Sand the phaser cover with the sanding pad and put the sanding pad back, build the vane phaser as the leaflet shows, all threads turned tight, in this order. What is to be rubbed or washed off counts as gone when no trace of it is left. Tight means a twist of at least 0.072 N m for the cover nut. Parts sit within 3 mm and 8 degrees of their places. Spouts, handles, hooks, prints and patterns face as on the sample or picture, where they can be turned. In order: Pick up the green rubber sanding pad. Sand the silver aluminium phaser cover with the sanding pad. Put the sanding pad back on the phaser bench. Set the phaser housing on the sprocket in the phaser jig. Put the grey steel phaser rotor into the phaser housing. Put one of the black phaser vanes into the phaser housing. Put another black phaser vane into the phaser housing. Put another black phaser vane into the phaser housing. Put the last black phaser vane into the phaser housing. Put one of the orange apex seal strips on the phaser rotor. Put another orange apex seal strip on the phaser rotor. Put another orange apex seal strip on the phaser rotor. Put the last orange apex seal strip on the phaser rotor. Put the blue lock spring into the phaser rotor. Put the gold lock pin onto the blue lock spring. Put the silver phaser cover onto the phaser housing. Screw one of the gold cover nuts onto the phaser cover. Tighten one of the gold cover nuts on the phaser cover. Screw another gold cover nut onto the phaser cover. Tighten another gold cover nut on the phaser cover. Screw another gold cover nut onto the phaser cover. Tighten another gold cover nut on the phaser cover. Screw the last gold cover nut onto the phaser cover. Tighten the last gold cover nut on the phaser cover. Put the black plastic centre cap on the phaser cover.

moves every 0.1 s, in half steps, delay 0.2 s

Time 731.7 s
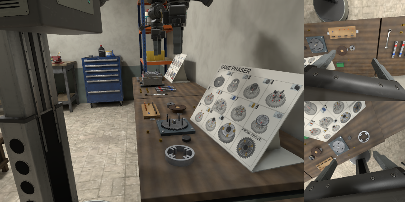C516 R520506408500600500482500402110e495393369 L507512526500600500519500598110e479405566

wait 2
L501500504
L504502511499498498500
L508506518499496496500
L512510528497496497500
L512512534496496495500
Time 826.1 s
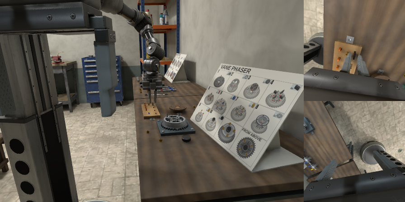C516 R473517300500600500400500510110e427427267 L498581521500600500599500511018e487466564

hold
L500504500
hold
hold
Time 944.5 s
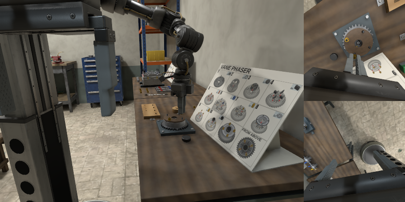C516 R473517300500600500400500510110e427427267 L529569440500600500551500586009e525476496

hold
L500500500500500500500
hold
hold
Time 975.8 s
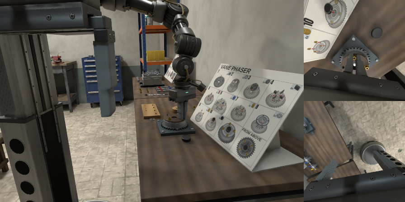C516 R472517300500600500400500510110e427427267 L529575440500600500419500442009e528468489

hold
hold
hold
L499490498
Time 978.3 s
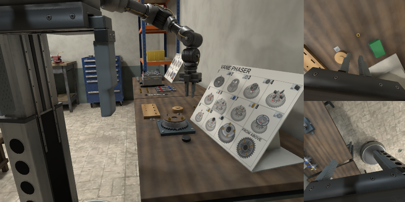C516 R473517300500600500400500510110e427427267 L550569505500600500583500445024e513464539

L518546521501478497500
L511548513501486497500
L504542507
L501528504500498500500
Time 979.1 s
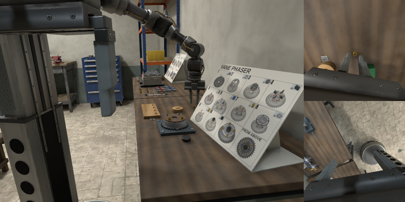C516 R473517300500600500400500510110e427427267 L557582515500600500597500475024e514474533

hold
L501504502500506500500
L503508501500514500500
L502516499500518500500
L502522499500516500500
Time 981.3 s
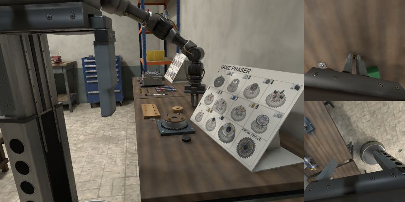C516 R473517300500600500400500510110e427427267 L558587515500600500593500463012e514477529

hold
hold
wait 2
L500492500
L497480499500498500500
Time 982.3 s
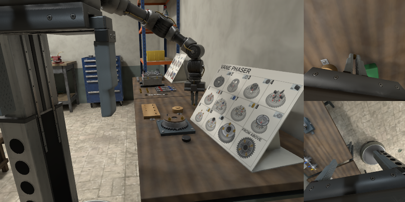C516 R473517300500600500400500510110e427427267 L558582514500600500594500466009e514474532

L460448419500446500500
L454464410500438500500
L452480404499434503500
L451490400499432503500
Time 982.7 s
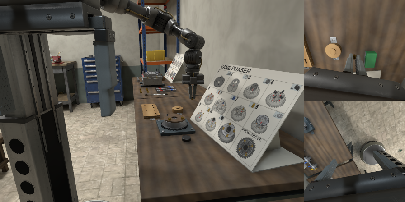C516 R472517300500600500400500510110e427428267 L551570501501600500600499495009e513468537

L451496400501432502500e515524457
L451498400500430500500e517526450
L449500401500430500500e520520442
L450502403500432500500e524512435
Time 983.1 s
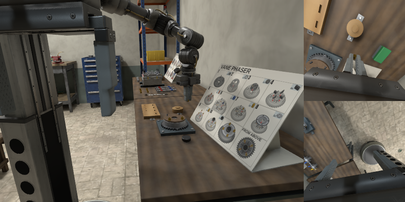C516 R473517300500600500400500510110e427428267 L541568481500600500591500541009e515472531

L456500409500436500500e527500431
L460502421500444500500e522502435
L467506435498454501500e517500445
L476510455498468501500e511502458
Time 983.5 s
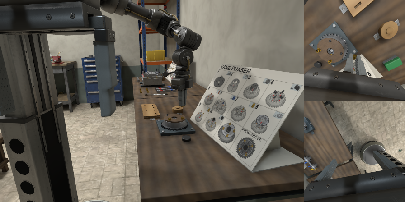C516 R473517300500600500400500510110e427428267 L532568462500600500563499577009e520475518

L488516477500482500500e504504475
L496520493
L500514500
hold
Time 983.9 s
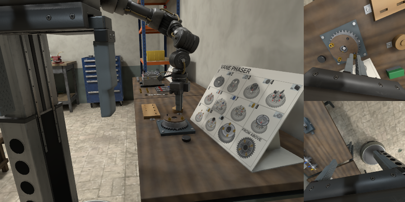C516 R473517300500600500400500510110e427427267 L527571454500600500547499588009e522476509

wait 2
L500500500
L500502500498500501500
L500504500
L501508502
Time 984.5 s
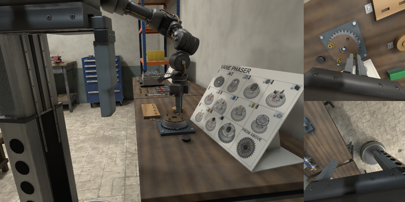C516 R473517300500600500400500510110e427427267 L528572454500600500547500588009e522477508

L500510500
L500510500
L500506500
L500500500
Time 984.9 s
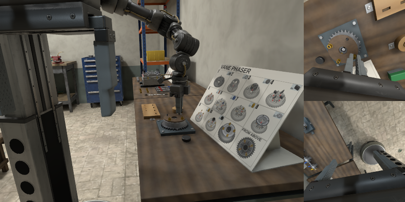C516 R473517300500600500400500510110e427427267 L528573454500600500547501588009e522477508

hold
hold
hold
hold
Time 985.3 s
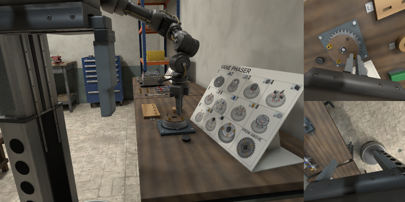C516 R473517300500600500400500510110e427427267 L528574454500600500547500588009e522478508

L500500500500508500495
L500502500500548500500
L500504500500590500500
L500504500500616500500e511478490
L500506500500622500500
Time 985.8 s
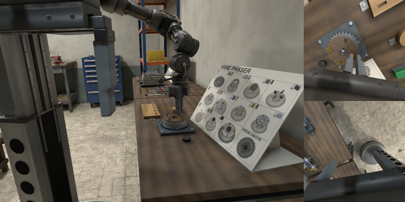C516 R472517300500600500400500510110e427427267 L528574454500600500564500577009e522477508

L500506500500622500500
L500504500500622500500e513474487
L500504500499622498500
L500506500499624498500
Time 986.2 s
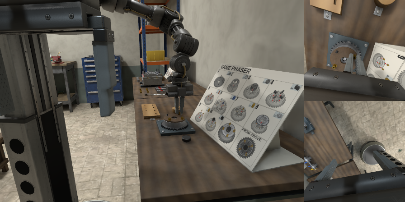C516 R472517300500600500400500510110e427427267 L528574454500600500600500504009e524473506

L500506500500622500500e512474479
L500506500500620500500
L500504500500622500500
L500504500500624500500
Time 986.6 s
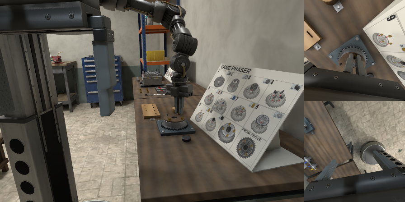C516 R472517300500600500400500510110e427427267 L527574454500600500569500428009e527467503

L500504500500622500500e504490492
L500504500499620498500e499504503
L500504500500620500500
L500504500500622500500e498506501
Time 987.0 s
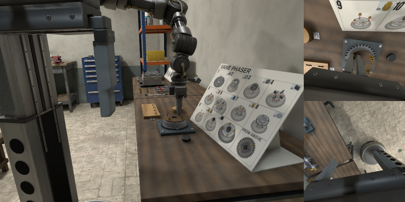C516 R472517300500600500400500510110e427427267 L527574454500600500491500400009e528463500

L500504500500622500500e498506501
L500504500498624501500e499504503
L500504500498624501500e499504503
L500504500500622500500
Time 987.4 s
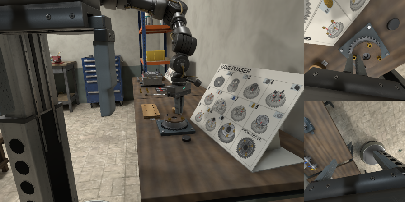C516 R472517300500600500400500510110e427427267 L528574454500600500420500441009e528463500

L500504500500622500500e498506501
L500504500500620500500e498506501
L500504500500622500500e499504503
L500504500500622500500
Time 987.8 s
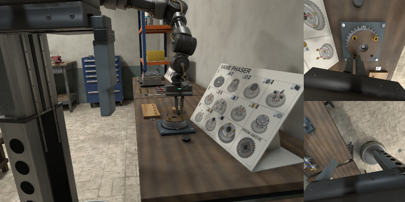C516 R472517300500600500400500510110e427427267 L528574454500600500402500521009e528463500

L500504500500622500500
L500504500500612500510
L500504500500576500507
hold
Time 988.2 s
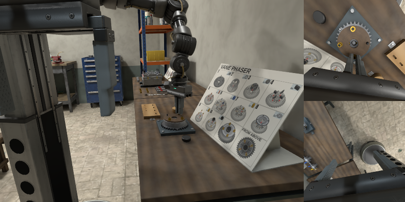C516 R472517300500600500400500510110e427427267 L528574454500600500451500587009e529461498

hold
L500500500500492500500
L498500501500452500500
L498498501500408500500
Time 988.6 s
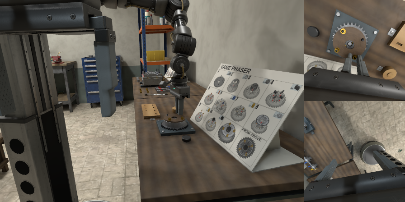C516 R473517300500600500400500510110e427427267 L528574454500600500472500596016e529460496

L500498500500382500500
L502500499500376500500
L501500502500376500500
L500500500500376500500
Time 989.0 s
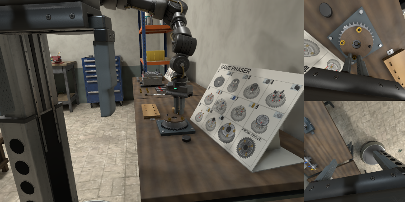C516 R472517300500600500400500510110e427427267 L528574454500600500420500560016e528463500

L498500501500376500500
L500500500500376500500
L500500500500374500500e490522514
L500500500500376500500
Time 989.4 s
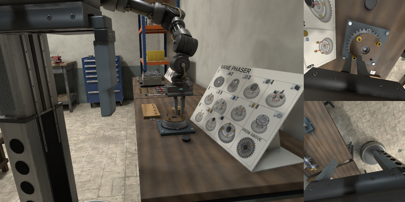C516 R473517300500600500400500510110e427427267 L528574454500600500403500478016e526469504

L500500500500376500500
L500500500500376500500
L500500500500376500500
L500500500500376500500
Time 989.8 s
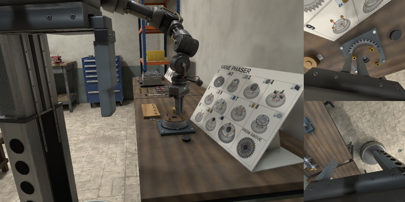C516 R473517300500600500400500510110e427427267 L528574454500600500454500411016e523474507

L498502501500376500500
L500502500500376500500e489520506
L500500500500376500500
L500500500500376500500e496506501
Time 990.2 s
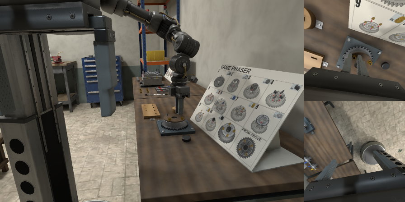C516 R473517300500600500400500510110e427427267 L528574454500600500539500408016e520480509

L500500500501378502500
L500500500500376500500e503494497
L498500501500376500500
L500498500500376500500e504492499
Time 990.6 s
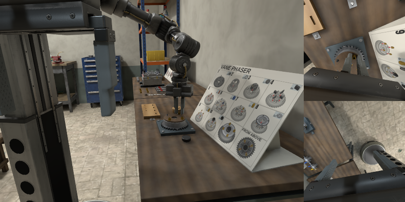C516 R473517300500600500400500510110e427427267 L528574454500600500595500470016e519482509

L498500501501374502500
L502500499500382500484e500500500
L498502501500424500500
L500498500500468500500
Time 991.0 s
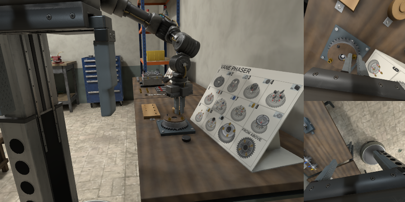C516 R473517300500600500400500510110e427427267 L528574454500600500584500554016e519482509

hold
hold
hold
hold
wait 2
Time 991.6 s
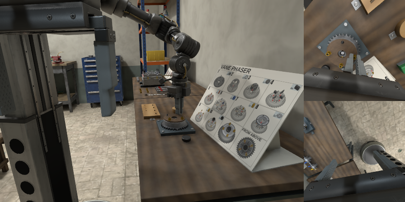C516 R473517300500600500400500510110e427427267 L528574454500600500569500572009e519483509

hold
L500498500500550500500
L500498500500598500500e513476495
L500498500500624500500
L500498500500626500500
L500498500500626500500
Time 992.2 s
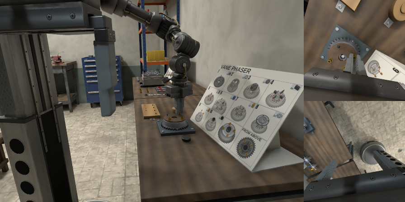C516 R473517300500600500400500510110e427427267 L528574454500600500593500536009e520481509

L500498500500628500500e516470490
L500498500500628500500
L500498500500628500500
L500498500500626500500e513470487
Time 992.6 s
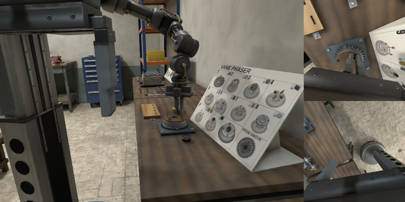C516 R473517300500600500400500510110e427427267 L528574454500600500587500450009e523476507

L500498500500626500500
L500498500499626498500
L500498500497626499500
L500498500500626500500e513468481
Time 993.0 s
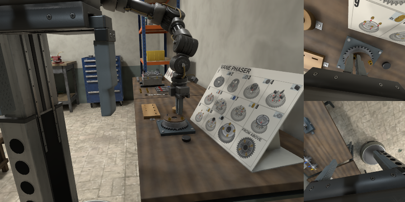C516 R473517300500600500400500510110e427427267 L528574454500600500516500401009e526470504

L500498500500626500500
L500498500500626500500e507482489
L500498500500626500500e503492497
L500498500500626500500e501498502
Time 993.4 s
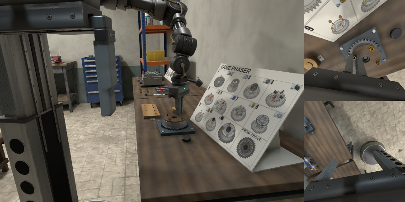C516 R473517300500600500400500510110e427427267 L528574454500600500433500425009e528464500

L500498500500628500500e500500500
L500498500500628500500e501496497
L499498498500626500500e500498500
L499498498500626500500
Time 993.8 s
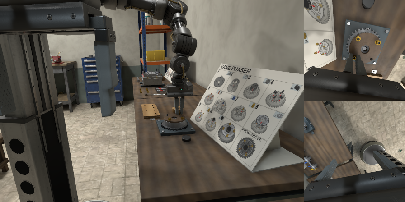C516 R473517300500600500400500510110e427427267 L528574454500600500400500505009e528464500

L499498498500626500500
L500498500500626500500
L500498500500620500510e510466473
L500498500500578500507
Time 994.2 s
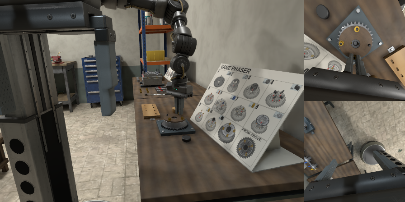C516 R473517300500600500400500510110e427427267 L528574454500600500441500581009e529462498

hold
L498498501500504500500e501494497
L499500503500492500500e501494497
L500500500500454500500
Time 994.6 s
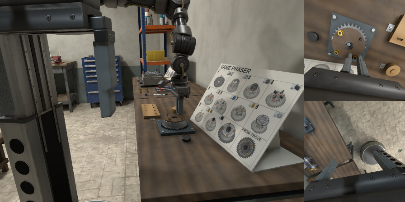C516 R473517300500600500400500510110e427427267 L528574454500600500483500598016e530457494

L500500500500410500500
L500500500500384500500e486544545
L501500502500380500500
L499502504500382500500
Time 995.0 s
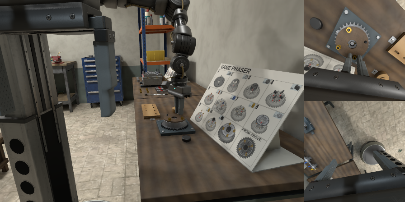C516 R473517300500600500400500510110e427427267 L528574454500600500445500583016e530459495

L500500500500382500500
L499500498500382500500
L500500500500382500500
L498500501500380500500
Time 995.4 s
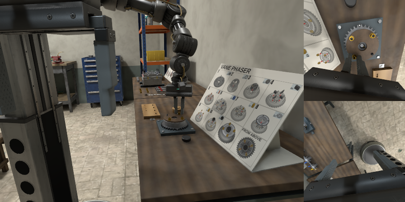C516 R473517300500600500400500510110e427427267 L528574454500600500401500515016e527467502

L500500500500380500500
L500500500500380500500
L500500500500382500500e491520510
L500500500500380500500
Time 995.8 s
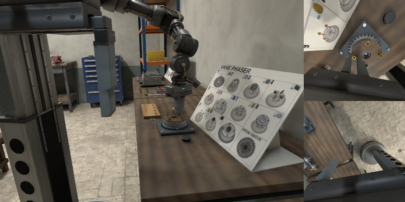C516 R473517300500600500400500510110e427427267 L527574454500600499423499437016e524472506

L500500500500378500500e494512506
L500500500500382500500
L500500500501382502500
L498500501501382502500
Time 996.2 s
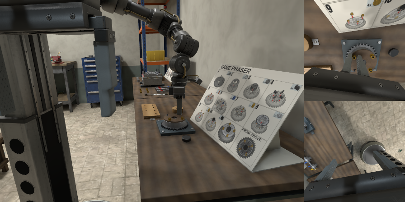C516 R473517300500600500400500510110e427427267 L528574454500600499496499400016e522476508

L500500500500380500500
L500500500500382500500
L500500500500382500500e494510502
L500500500500380500500e503496497
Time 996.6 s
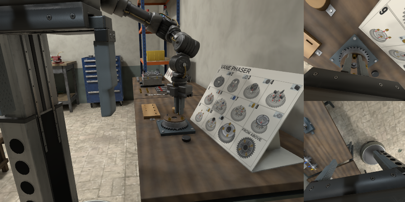C516 R473517300500600500400500510110e427427267 L527574454500600499571500430016e520481509

L500500500500382500500e503494497
L500500500501380502500e503496497
L498500501501382502500e501500497
L500500500500380500500e498504501
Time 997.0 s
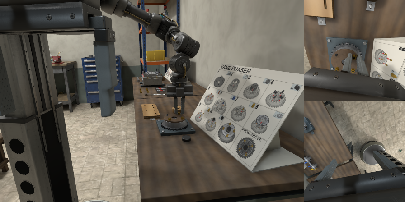C516 R473517300500600500400500510110e427427267 L528574454500600499600500505016e519482509

L500500500500380500500e500500500
L500500500500380500500
L500500500500380500500
L498500501500380500500e489520504
